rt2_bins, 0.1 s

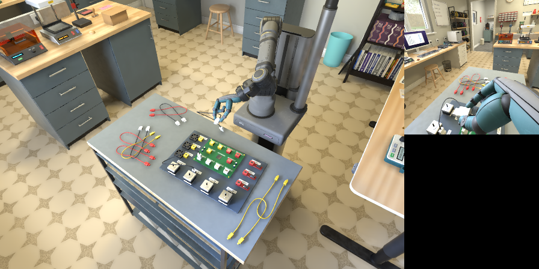R 450 2 1109, 72 9 -68, 7 -100 -6, 6, tips 12 27 104, 13 52 105, 6 37 53. Base. Camera 1006 405 1758, -51 -45 -73, -62 78 -5

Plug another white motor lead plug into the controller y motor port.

0 130 130 126 128 128 128 255 128 130 127 128 126 127 128 128 128 128 128 128
